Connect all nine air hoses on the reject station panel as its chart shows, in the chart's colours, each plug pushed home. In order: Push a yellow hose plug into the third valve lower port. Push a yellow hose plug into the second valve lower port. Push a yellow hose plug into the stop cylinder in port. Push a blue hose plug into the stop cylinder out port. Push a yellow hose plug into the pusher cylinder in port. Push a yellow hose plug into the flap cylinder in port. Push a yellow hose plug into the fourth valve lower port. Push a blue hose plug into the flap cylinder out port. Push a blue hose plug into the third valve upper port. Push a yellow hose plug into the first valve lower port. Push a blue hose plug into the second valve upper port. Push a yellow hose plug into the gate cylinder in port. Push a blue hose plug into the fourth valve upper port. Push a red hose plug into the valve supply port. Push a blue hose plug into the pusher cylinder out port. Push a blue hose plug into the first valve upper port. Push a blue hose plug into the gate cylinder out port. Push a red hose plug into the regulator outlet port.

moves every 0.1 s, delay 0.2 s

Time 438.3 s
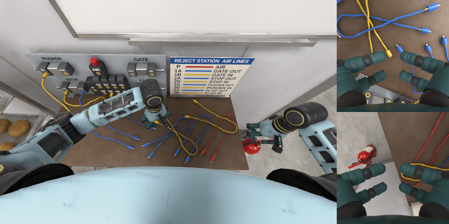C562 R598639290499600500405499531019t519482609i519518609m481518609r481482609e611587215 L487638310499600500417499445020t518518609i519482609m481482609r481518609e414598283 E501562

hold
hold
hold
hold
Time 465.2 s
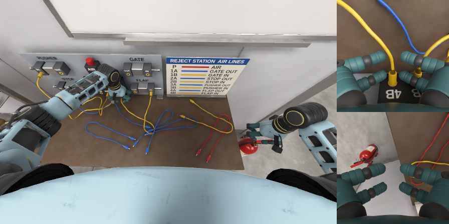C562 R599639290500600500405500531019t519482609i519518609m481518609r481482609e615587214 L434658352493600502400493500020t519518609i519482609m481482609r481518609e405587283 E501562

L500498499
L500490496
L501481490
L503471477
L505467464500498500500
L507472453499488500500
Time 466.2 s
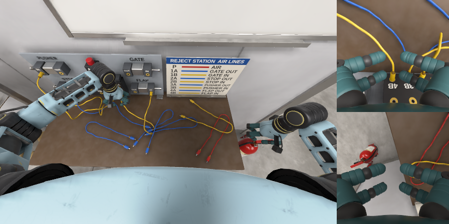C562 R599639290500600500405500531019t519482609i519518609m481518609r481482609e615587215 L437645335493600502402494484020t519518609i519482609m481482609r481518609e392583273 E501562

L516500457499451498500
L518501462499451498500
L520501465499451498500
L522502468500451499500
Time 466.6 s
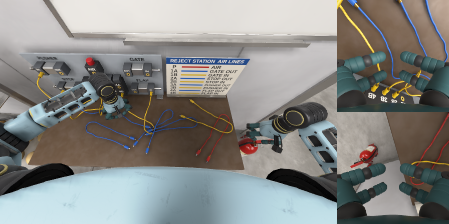C562 R599639290500600500405500531019t519482609i519518609m481518609r481482609e615587215 L442644319495600499425495434020t519518609i519482609m481482609r481518609e389585266 E501562

L523503469500451499500
L524503471500451499500
L524503472501451499500
L525504473501451499500
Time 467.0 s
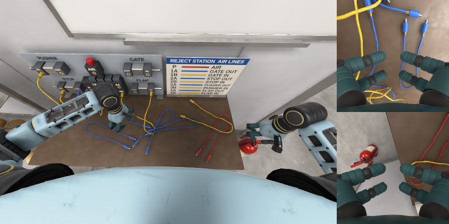C562 R599639290500600500405500531019t519482609i519518609m481518609r481482609e615587215 L449645308497600497474497403020t519518609i519482609m481482609r481518609e391589262 E501562

L525505473501451500500
L526507472501451500500
L526508471501451500500e516523486
L526512470501451500500e518523482
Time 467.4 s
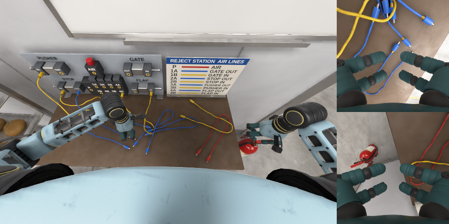C562 R599639290500600500405500531019t519482609i519518609m481518609r481482609e615587215 L459647298500600498539498408020t519518609i519482609m481482609r481518609e395597258 E501562

L526516468501451500500e520524478
L525524466501453500500e521524472
L523529467501458501500e521521470
L518529472501470501500e516515474
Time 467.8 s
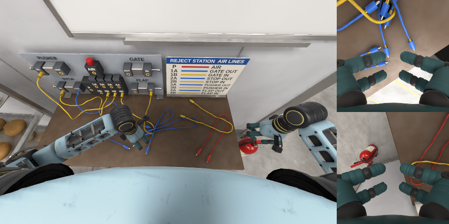C562 R599639290500600500405500531019t519482609i519518609m481518609r481482609e615587215 L467651289500600499579499439020t519518609i519482609m481482609r481518609e402605251 E501562

L512524478501482500500
L506515487
hold
hold
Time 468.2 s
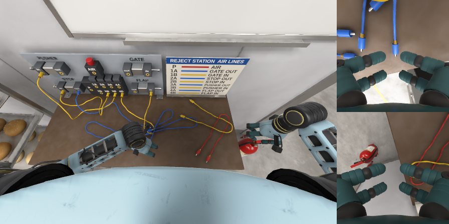C562 R599639290500600500405500531019t519482609i519518609m481518609r481482609e615587215 L473661280500600500596500470020t519518609i519482609m481482609r481518609e406609244 E501562

L499500499500500500500
hold
L500500501
L502504509
L504510517500499500500
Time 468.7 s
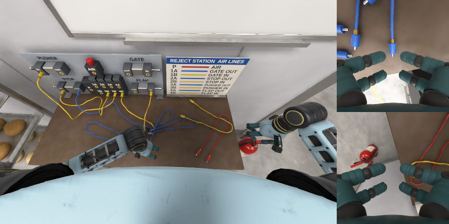C562 R599639290500600500405500531019t519482609i519518609m481518609r481482609e615587215 L474662280500600500596500471020t519518609i519482609m481482609r481518609e406609243 E501562

L506519523500498500500
L505526522
L503528515501499500500
L501526507
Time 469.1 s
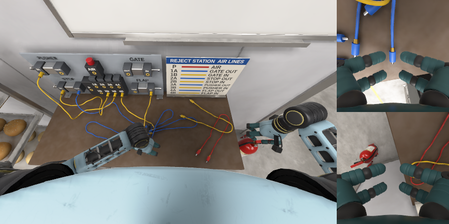C562 R599639290500600500405500531019t519482609i519518609m481518609r481482609e615587215 L475666285500600499596500472020t519518609i519482609m481482609r481518609e411611246 E501562

L499517502
hold
L499505499t500496501i500504501m500505501r500496501
Lm500504501r500496501
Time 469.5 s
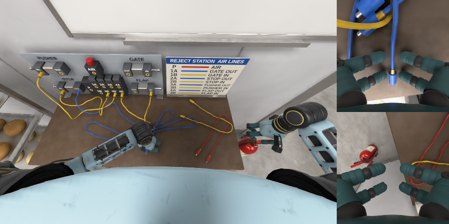C562 R599639290500600500405500531019t519482609i519518609m481518609r481482609e615587215 L476673289500600500596500472019t519517608i519482608m481482608r481518608e412612247 E501562

Lt500496501i500504501m500504501r500496501
Lt500496501i500504501m500504501r500496501
Lt500496501i500504501m500499501r500501501
Lt500496501i500504501
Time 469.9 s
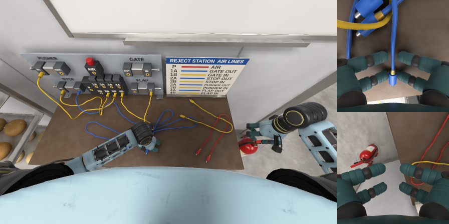C562 R599639290500600500405500531019t519482609i519518609m481518609r481482609e615587215 L476674289500600500596500472009t519512608i519487608m481487608r481513608e412612247 E501562

Lt500496501i500504501
L498504499t500496501i500504501
Lt500500501i500502501
Lt500496497i500507495m500507496r500493496
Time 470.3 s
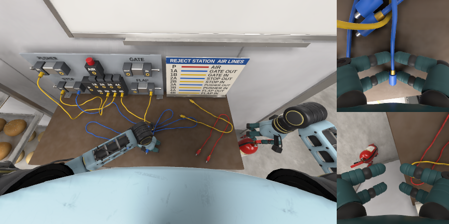C562 R599639290500600500405500531019t519482609i519518609m481518609r481482609e615587215 L476673289500600501596500472002t519508608i519490609m481486608r481514608e412612247 E501562

Lt499492493i500514489m500515490r500485490
Lt499488490i500518484m500519485r500481485
Lm500517486r500483486
hold
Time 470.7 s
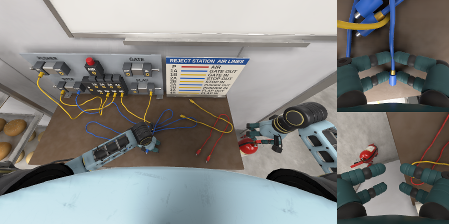C562 R599639290500600500405500531019t519482609i519518609m481518609r481482609e615587215 L476674289500600501596500472000t519508607i519492607m481489607r481512607e412612247 E501562

hold
Lt500490492i500516486
L498498499
L498488499
L498476501500506500500e494496508
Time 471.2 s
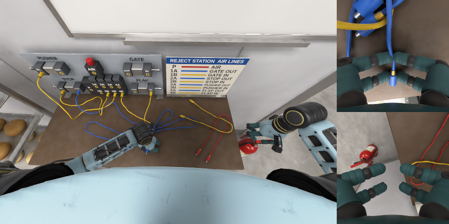C562 R599639290500600500405500531019t519482609i519518609m481518609r481482609e615587215 L476674289500600500596500472000t519507607i519492607m481489607r481512607e412612247 E501562

L496465504501517501500e491493516
L493463509501530503500e489490525
L490465515502540504500e487486529
L487471521502546504500
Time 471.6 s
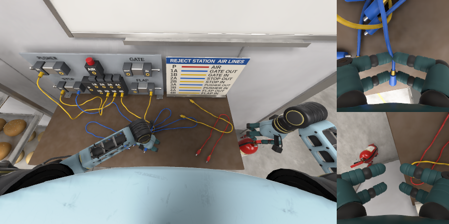C562 R599638290500600500405500531019t519482609i519518609m481518609r481482609e615587215 L475664290499600501590502457000t519507607i519492607m481489607r481512607e410610251 E501562

L486477525503548504500
L485482526503548503500
L485485525503547503500
L485487525504547502500
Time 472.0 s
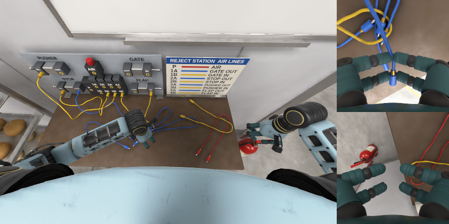C562 R599639290500600500405500531019t519482609i519518609m481518609r481482609e615587215 L471655298496600506554508416000t519507607i519492607m481489607r481512607e405604260 E501562

L486489524504547501500
L486490524505548500500
L486490524505548500500
L486490525505548499500
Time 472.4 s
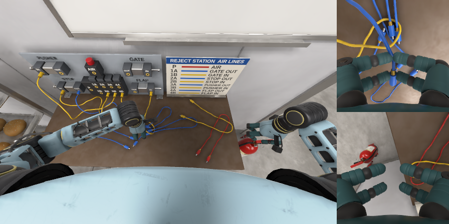C562 R599639290500600500405500531019t519482609i519518609m481518609r481482609e615587215 L466651308501599513493513401000t519507607i519492607m481489607r481512607e398596265 E501562

L486491525504548498500
L487492525504548497500
L487494526504548497500
L487495528504548497500
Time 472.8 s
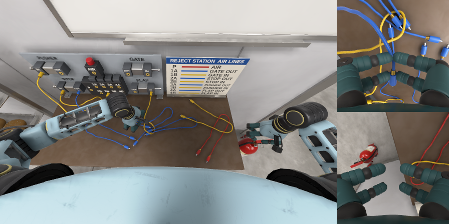C562 R599639290500600500405500531019t519482609i519518609m481518609r481482609e615587215 L461648317511598515440518422000t519507607i519492607m481489607r481512607e392588267 E501562

L487497530503548496500
L488500534503547496500
L489503537502547495500t500489491
L490508540502540496500
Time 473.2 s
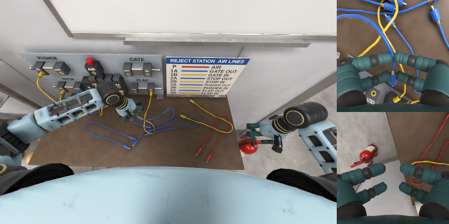C562 R599638290500600500405500531019t519482609i519518609m481518609r481482609e615587215 L458647328522597508409524467000t519507607i519492607m481489607r481512607e391583270 E501562

L491512541501529497500
L493514537501517498500
L495514531
L496510521
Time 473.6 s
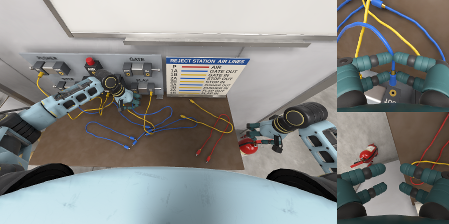C562 R599639290500600500405500531019t519482609i519518609m481518609r481482609e615587214 L455651341528596500404528498000t519507608i519493607m481489607r481512607e397585277 E501562

hold
L499502502
hold
hold
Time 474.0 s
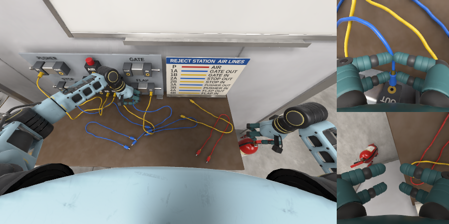C562 R599639289500600500405500531019t519482609i519518609m481518609r481482609e615587214 L454653346528596500404528500000t519507607i519493607m481489607r481512607e401586280 E501562

hold
hold
hold
hold
L500499503500501500500
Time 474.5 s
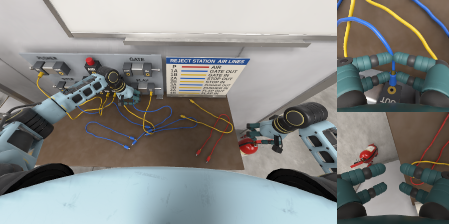C562 R599639290500600500405500531019t519482609i519518609m481518609r481482609e615587214 L454653346528596501404528499000t519507607i519493607m481489607r481512607e401586280 E501562

L500499506
L501499508
L500500507
L500499507
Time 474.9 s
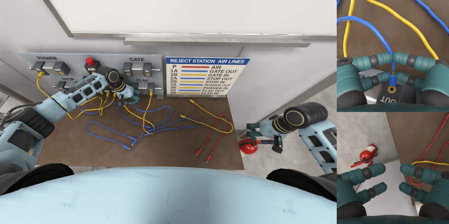C562 R599639290500600500405500531019t519482609i519518609m481518609r481482609e615587215 L454653347528596500404528500000t519507607i519493607m481489607r481512607e402586282 E501562

L500500506
L500499506
L499500507
L499499508
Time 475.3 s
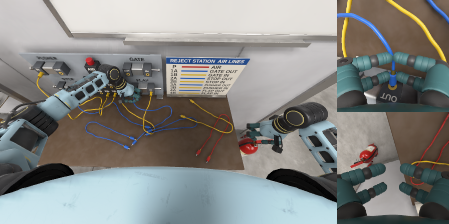C562 R599639290500600500405500531019t519482609i519518609m481518609r481482609e615587215 L455653349528596500404528500000t519507607i519493607m481489607r481512607e404586283 E501562

L499500509
L499500510
L499500512500500500500
hold
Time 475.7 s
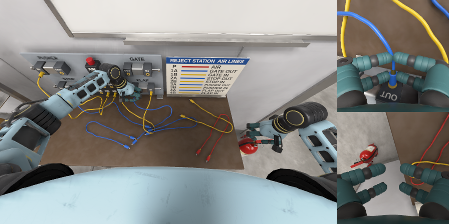C562 R599638290500600500405500531019t519482609i519518609m481518609r481482609e615587216 L455654352527596500404527500000t519507607i519493607m481489607r481512607e405586286 E501562

hold
hold
hold
hold
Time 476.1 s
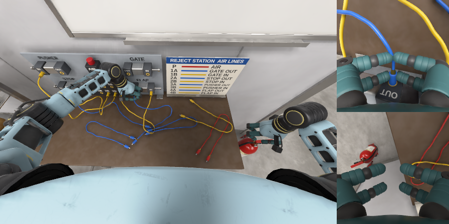C562 R599638290500600500405500531019t519482609i519518609m481518609r481482609e615587216 L455654353527596500404527501000t519507607i519493607m481489607r481512607e406586287 E501562

L499500504
L499500501
L499499499e496496500
L499499498
L499499498
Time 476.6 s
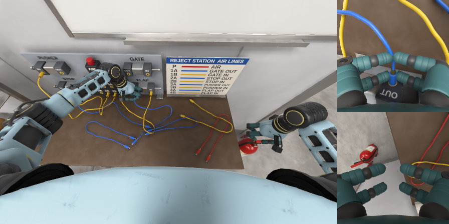C562 R599638290500600500405500531019t519482609i519518609m481518609r481482609e615587216 L455653352527596501404527501000t519507607i519493607m481489607r481512607e405586285 E501562

Li500515487m500516487
Lt500494494i500510491m500511491r500488491
Lt500503499i500499499m500502498r500498498
Lt500510501i500491502m500494501r500505501
Lt500510502i500489503m500493502r500506502
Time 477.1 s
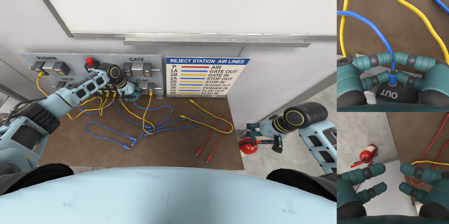C562 R599639290500600500405500531019t519482609i519518609m481518609r481482609e615587214 L454653351527596500404527500000t519508607i519492607m481489607r481512607e404585284 E501562

L500500498t500510502i500489502m500493502r500506502
Lt500504501i500494501m500496501
Lt500501500i500498500m500499500r500501500
Lt500499500i500501500
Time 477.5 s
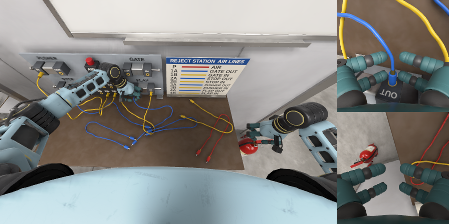C562 R599639289500600500405500531019t519482609i519518609m481518609r481482609e615587214 L455653351527596500404527500022t519519609i519481609m481481609r481518609e404585284 E501562

Lm500501500
Lt500499500
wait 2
L497491496
L495482492
L494473481
L496470468500499500500
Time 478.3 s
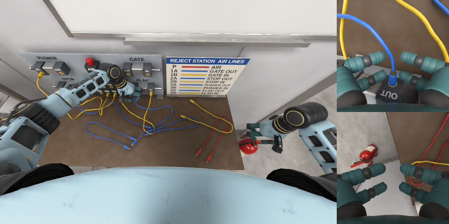C562 R599639289500600500405500531019t519482609i519518609m481518609r481482609e615587214 L454651350527596500404527500020t519518609i519482609m481482609r481518609e403584283 E501562

L502474452500492501500
L510481441499483502500
L521491437498472504500
L530497441497463505500
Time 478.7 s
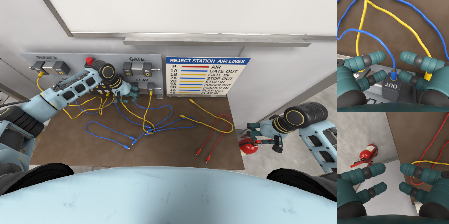C562 R599639289500600500405500531019t519482609i519518609m481518609r481482609e615587214 L454642337526597503404526493020t519518609i519482609m481482609r481518609e393581275 E501562

L540503455496458506500
L547506469496456506500
L552508484495455506500
L553509492495455505500
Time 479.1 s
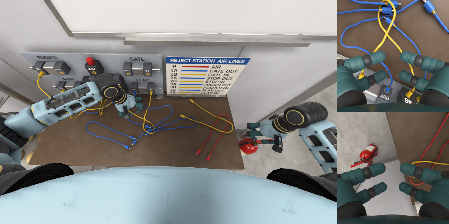C562 R599638290500600500405500531019t519482609i519518609m481518609r481482609e615587215 L464642321517598509413519455020t519518609i519482609m481482609r481518609e394585273 E501562

L554510497494455504500
L554512497494455504500e561526521
L555517496494455503500
L555523493494456502500
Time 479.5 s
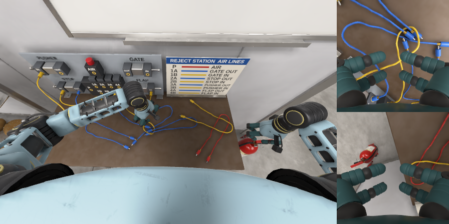C562 R599639290500600500405500531019t519482609i519518609m481518609r481482609e615587215 L484646318505600507454509412020t519518609i519482609m481482609r481518609e413596281 E501562

L549530488494462501500
L540533484496469500500
L527530484498480500500
L517523487
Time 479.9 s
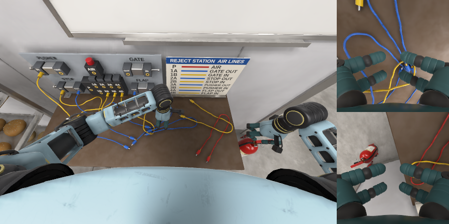C562 R599639290500600500405500531019t519482609i519518609m481518609r481482609e615587214 L501656315499600500499500400020t519518609i519482609m481482609r481518609e433604282 E501562

L508514493500496499500
hold
hold
L499500499
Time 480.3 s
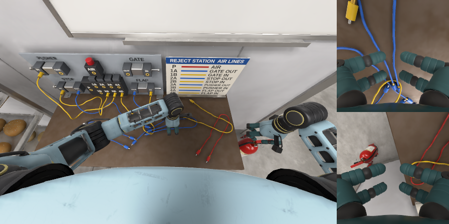C562 R599638290500600500405500531019t519482609i519518609m481518609r481482609e615587215 L506662312499600500509500400020t519518609i519482609m481482609r481518609e437606280 E501562

hold
L499501499
L499508499
L499516499
L498525498
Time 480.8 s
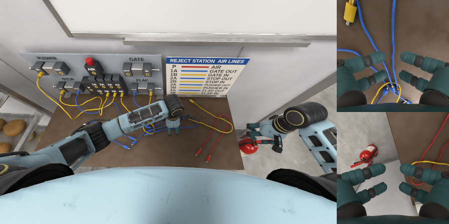C562 R599639290500600500405500531019t519482609i519518609m481518609r481482609e615587215 L506662312500600500509500400020t519518609i519482609m481482609r481518609e437606279 E501562

L498529498501501499500
L498528498
L499522499t500495500i500505500m500505500r500495500
L499513499
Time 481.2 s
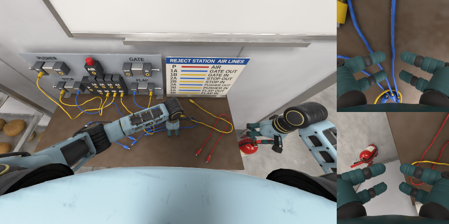C562 R599639290500600500405500531019t519482609i519518609m481518609r481482609e615587215 L506671312500600500508500400020t519518609i519482609m481482609r481518609e438608277 E501562

hold
L498508499t500496501i500504501m500504501r500496501
Lt500496502i500504502m500503502r500497502
Lm500503502r500497502
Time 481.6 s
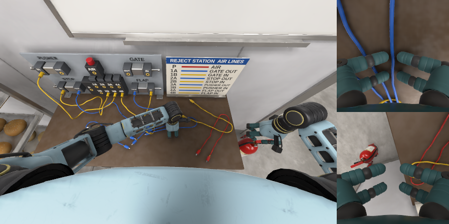C562 R599639290500600500405500531019t519482609i519518609m481518609r481482609e615587216 L507674313501600501508501400009t519513608i519487608m481487607r481513607e439608278 E501562

Lt500497502i500503502m500503502r500497502
Lt500497502i500503502m500503502r500497502
Lt500497502i500503502m500503502r500497502
Li500504502m500503502r500497502
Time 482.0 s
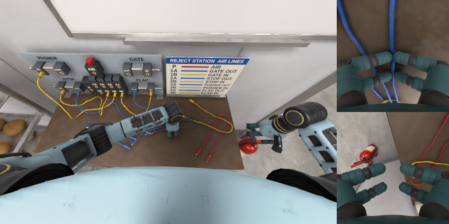C562 R599639290500600500405500531019t519482609i519518609m481518609r481482609e615587216 L507674313501600501508501400000t519507607i519491608m481491607r481509607e439608278 E501562

Lt499501501i500500501m500499501r500501501
Lt499500500i500501499m500501500r500499500
L499508499
L505506499499499501500i500501500
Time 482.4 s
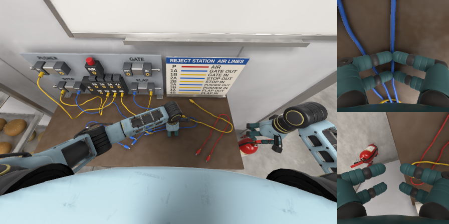C562 R599639290500600500405500531019t519482609i519518609m481518609r481482609e615587216 L507673313501600501508501400000t519507608i519492609m481492608r481508608e439608278 E501562

L514503498499497500500
L527499496499490500500
L536495494500481500500
L539491490500473500500e534499496
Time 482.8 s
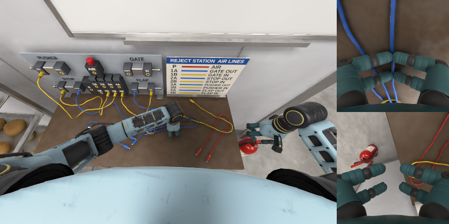C562 R600638290500600500405500531019t519482609i519518609m481518609r481482609e616587215 L511673312501600500512500401000t518507608i519492608m481492608r481508608e444608277 E501562

L536486483500467500500e530500492
L523484473500467499500e516505486
L509485465501470499500e502511480
L494492462501479499500
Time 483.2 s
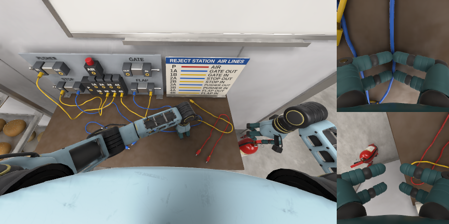C562 R599639290500600500405500531019t519482609i519518609m481518609r481482609e614587215 L522670306500600500546500411000t518507609i519492609m481492609r481508609e453608274 E501562

L486500462500488500500
L483507468
L485509475
L490507486
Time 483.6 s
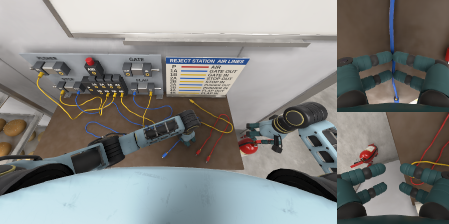C562 R599639290500600500405500531019t519482609i519518609m481518609r481482609e615587215 L520669294501600501562500421000t518507609i519492609m481492609r481508609e448613267 E501562

L495504493
hold
hold
hold
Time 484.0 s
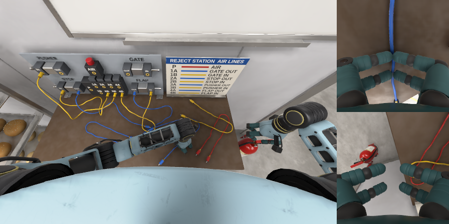C562 R599639290500600500405500531019t519482609i519518609m481518609r481482609e615587215 L518671291501600500562500422000t518507609i519492609m481492609r481508609e445614265 E501562

hold
Lr500499499
Lt500502500i500498499m500498499r500502499
Lt500508500i500494500m500494500r500507500
Lt500510500i500491500m500491500r500509500
